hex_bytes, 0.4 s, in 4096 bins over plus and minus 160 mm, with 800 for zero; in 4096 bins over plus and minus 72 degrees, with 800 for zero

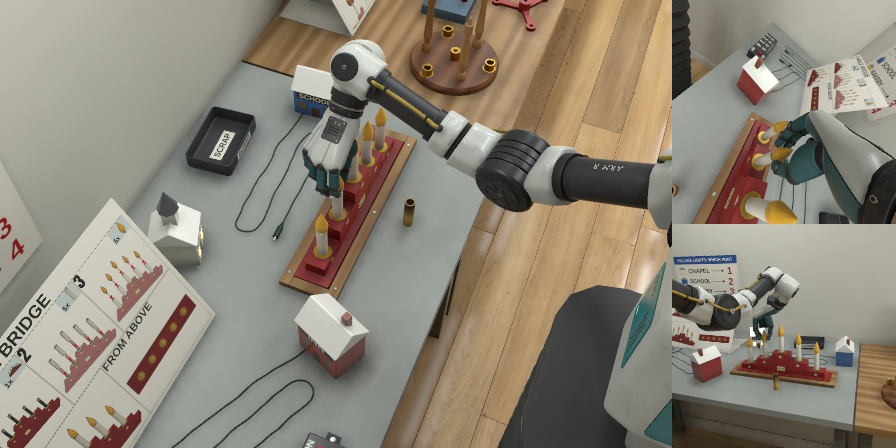R -2 1076 867, 0 100 0, -50 0 -87, 18, tips 15 27 125, 24 60 125, 7 59 126, -10 40 66, -21 39 59. Base. Camera 1236, 0 81 59, 100 0 0

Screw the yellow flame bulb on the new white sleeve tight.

7FE7F580780C7F8C67FFF80C8497EF7F57D47F88047D37EC8008007C880780D7D2800800800
